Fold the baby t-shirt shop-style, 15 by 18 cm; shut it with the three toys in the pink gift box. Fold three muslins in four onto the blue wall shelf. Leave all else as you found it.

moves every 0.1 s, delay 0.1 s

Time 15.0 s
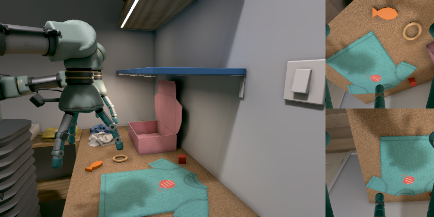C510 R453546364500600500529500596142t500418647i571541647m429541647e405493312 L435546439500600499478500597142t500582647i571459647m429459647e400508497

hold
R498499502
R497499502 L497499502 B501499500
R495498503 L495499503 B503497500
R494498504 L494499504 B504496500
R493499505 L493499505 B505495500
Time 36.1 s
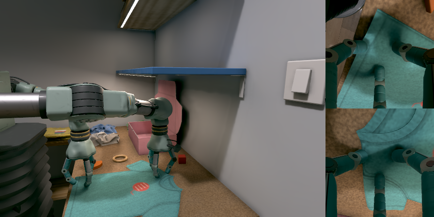C510 R497595431501600499403500478042t500471647i525514647m475515647e448522381 L430595413500600500529500596042t500529646i526486647m475485646e422543482

Lm500500501
R498500499
R498501499 L499500500i500499500
R498501499 L499501500
R498502499i501500500
Rt500503499i498499499m502499499 L500501500t500498500i496501499m504502499
R497502499t500507498i493496498m506496498 Lt500493498i490505497m510506497
Rt500510496i489494496m510494496 L500502500t500488496i484509493m516509493
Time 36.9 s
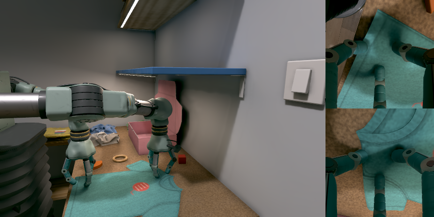C510 R497595431501600499403501478040t500473647i524514646m475514646e448522381 L430595413500600500529500596040t500528646i524486646m476486646e422543482

Rt500508497i489494496m511494496 Lt500488496i485509494m515508494
Ri493496498m507496498 L500500499t500494499i493504498m507504498
R498500499t500500501i499500501m501499501 L500500499t500499501i501500502m500500502
R498500499i502501502m498501502 Lt500502502i504498503m496498503
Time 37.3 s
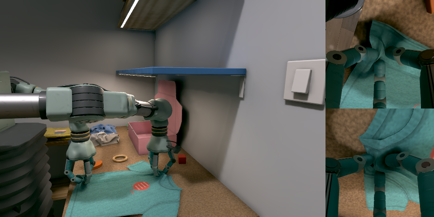C510 R497596431501600499403500478020t500481643i515509643m485509642e448522381 L430595414500600500529500596011t500517643i510494641m490494641e422544482

Rt500498502i503502502m497502502 L499501500i504498503m496498503
R498501499i503502502m497502502 Lt500502502i503498503
R498502499i503502502m496502502 Lt500503502i503498502m497498502
Ri503502502 Li503498502
Ri504502502m496502502 Lm497498502
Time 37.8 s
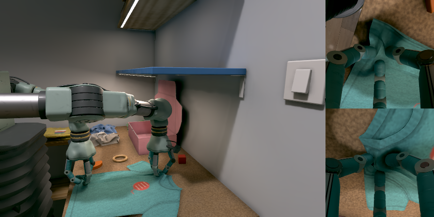C510 R497595431501600499403501478021t500481645i515509644m484510644e448522381 L430595413500600500529500596016t500518644i513492644m487492644e422544482

Rt500497501 Li503498502
R497502499t500496501i505502502 L500502500t500505502i505497502m495497502
Rt500495502i506503503m495503503 Lt500507502i508496502m492496502
Rt500495502 L500501500t500508502i508495502m492495502
Rt500495502i507504503m494504503 Lt500508502i509495502m491495502
Rt500495502m493504503 Lt500508502i508495502m492495502
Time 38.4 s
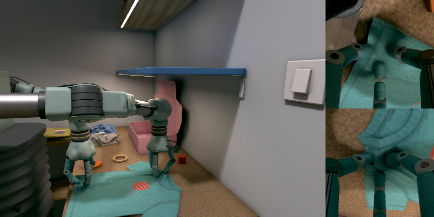C510 R497595431501600499403501478025t500478646i517510645m483510645e448522380 L430595413500600500529500596026t500522645i518490645m482490645e422544482

R498502499t500497502m495503503 L500502500t500505502i505497502m494497502
R497502499m494503503 Lt500500501i500500501m500500501
Ri506503503 L501501500t500495499i493504498m507504498
Rt500497501m494503503 Lt500490496i487508494m513508494
Rt500502499i499500500m500500501 Lt500484493i480511489m520512489
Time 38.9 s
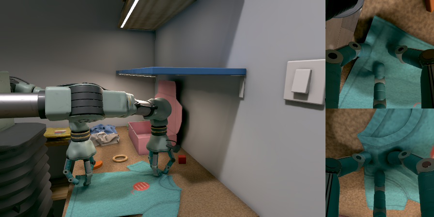C510 R496595431501600499403501478029t500477647i520511646m481510646e448522380 L431595413500600500529500596027t500522646i518489645m482489645e422543482

R497502498t500507498i494497498m506497498 Lt500488495i486508492m514509492
Rt500510496i490494495m510494495 L500500500t500495499i494503498m506503498
Ri490495496 L500500500t500500501i498500501m502500501
Rt500504498i495497498m505497498 L499501500t500502502i500499502m500499502
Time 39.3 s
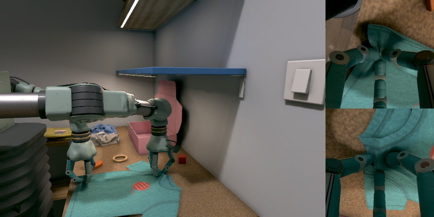C510 R496595430501600499403501478015t500484644i513507643m487507643e448522380 L431596413500600500529500596004t500512642i509496641m492496641e422544482

Rt500500501i500500501m499501501 L499502499t500503502i501498502m498498502
R498500499t500498502i503502502m497502503 Lt500503502i502497502m497498502
R498501500i504502502m496502503 Lt500504503i503497503m496497503
Rm497502502 L500501500t500504503i504497503
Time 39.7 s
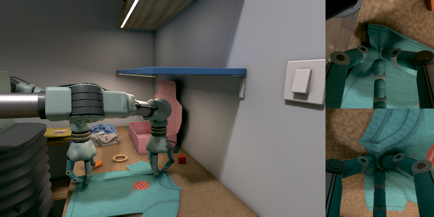C510 R496595430501600499403501478011t500485644i512507643m489506643e448522380 L431596413500600500529500596006t500512643i509495643m491495643e422544482

Rt500498502i503502502m497502502 Lt500505503i504497503m496497503
R498502499t500497502 Li504497502
R497502499i503502502m496502502 Lt500505502i505497502m495497502
Rt500498501i502501502m498501502 Lt500505503i505497503
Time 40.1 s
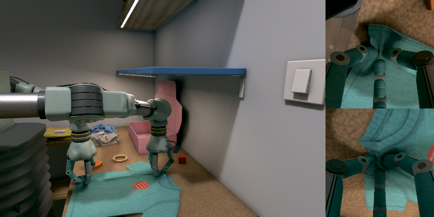C510 R496595430501600499403501478013t500485645i513508644m488507644e448522380 L431595413500600500529500596008t500513644i510494644m490494644e422544482

R497502499t500502500i498499500m502499500 L501502500m495497503
R497502499t500505498i494497497m506497497 Lt500505503i505497503
Ri494497497m506497497 Lt500506503i506496503m495497503
Rt500508496i490495495m510495495 L500502500t500502501i501499501m499500501
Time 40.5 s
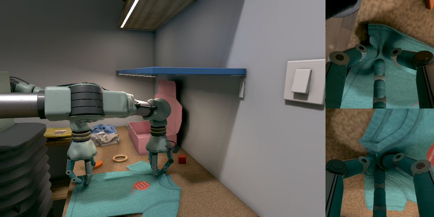C510 R496595430501600499403501478008t500487644i510506643m491505643e449522379 L431595413500600500529500596011t500514645i512494645m488493645e422543482

R497501499t500508496i491495495m509495495 L500501500t500497499i494503498m505504498
Ri491495495 Lt500493497i489506495m510507495
Lt500492497i489506494m510506494
R497501499t500512494i485492491m514492491 L500501500t500489495i486507491m514508491
